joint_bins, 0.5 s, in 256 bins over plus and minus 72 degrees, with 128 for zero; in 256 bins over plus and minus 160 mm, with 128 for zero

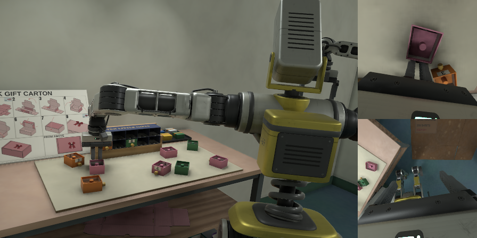R joints 148 45 -116 107 -48 97 -125, 352 -197 342, 0 0 -100, 0 -100 0, 110. L joints 78 106 -99 83 -84 70 -2, 225 646 26, 0 0 -100, -38 93 0, 12. Torso joints 367. Base. Camera -832 280 490, 97 5 -23, 7 -99 9

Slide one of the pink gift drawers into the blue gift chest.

128 128 128 128 128 128 128 255 133 131 132 133 125 136 113 0 128 128 128 128
